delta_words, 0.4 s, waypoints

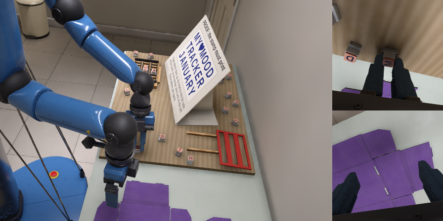R -39 713 470, 0 100 0, 22 0 98, 94. L 2 793 686, 2 94 -34, 100 0 6, 17. Base. Camera 839, 8 67 74, 99 -12 0

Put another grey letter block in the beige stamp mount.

R right 0 L left 1 up 2 away 1 tipaway 0 close 17
